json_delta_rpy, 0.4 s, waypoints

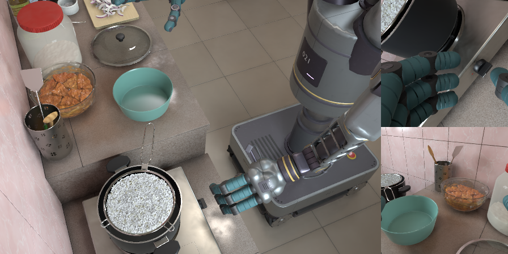R 701 -347 1084, 84 54 -7, 54 -84 4, 202, tips 0 -119 232, 37 164 207, 0 116 235, -37 164 207. L 701 322 817, 85 -19 -50, -50 -58 -64, 56, tips 0 96 232, 37 11 215, 0 11 215, -37 11 215. Camera 1001 792 1958, -24 -54 -80, -92 39 1

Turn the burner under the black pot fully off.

{"right": {"position": {"x": 0.0, "y": 0.3, "z": -0.2}, "rotation": {"roll": 0.0, "pitch": -0.1, "yaw": 0.0}, "thumb": {"thumb_x": 0.0, "thumb_y": 0.3, "thumb_z": 0.1}, "index": {"index_x": 0.0, "index_y": -0.3, "index_z": 0.0}, "ring": {"ring_x": 0.0, "ring_y": -0.3, "ring_z": 0.0}}, "left": {"position": {"x": 46.4, "y": 3.6, "z": -26.1}, "rotation": {"roll": 0.2, "pitch": 0.2, "yaw": 0.0}, "thumb": {"thumb_x": 0.0, "thumb_y": 0.1, "thumb_z": -0.1}, "index": {"index_x": 0.0, "index_y": 0.3, "index_z": -0.2}, "middle": {"middle_x": 0.0, "middle_y": 0.3, "middle_z": -0.2}, "ring": {"ring_x": 0.0, "ring_y": 0.3, "ring_z": -0.2}}}
